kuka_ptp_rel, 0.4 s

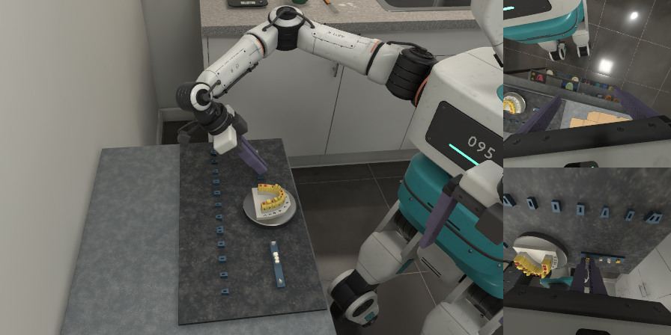R joints 102 64 -112 86 -58 103 47, 351 -361 899, -52 25 -82, -44 -90 0, 9. L joints 121 39 -82 115 124 -103 82, 322 137 1094, 0 0 -100, 0 100 0, 128. Torso joints 317. Camera 746 226 1584, -38 -61 -70, -86 51 3

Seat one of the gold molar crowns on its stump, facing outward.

R: PTP_REL {A1 3.01, A2 -5.04, A3 3.09, A4 -1.16, A5 3.20, A6 4.42, A7 3.43}
R: GRIP(0.3)
L: PTP_REL {A1 -0.05, A2 0.00, A3 -0.03, A4 -0.07, A5 -0.05, A6 -0.01, A7 -0.08}
